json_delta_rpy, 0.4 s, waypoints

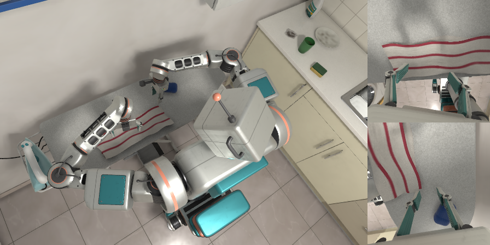R 532 34 946, 0 0 -100, 100 5 0, 50. L 405 277 973, -1 -1 -100, -23 -97 1, 118. Camera -42 426 2141, 28 -34 -90, -50 -85 17

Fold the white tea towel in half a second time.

{"right": {"position": {"x": 3.3, "y": 0.0, "z": -0.7}, "rotation": {"roll": 0.0, "pitch": -0.4, "yaw": 0.0}}, "left": {"position": {"x": 18.2, "y": -23.9, "z": -0.1}, "rotation": {"roll": 0.4, "pitch": -0.7, "yaw": 16.1}}}
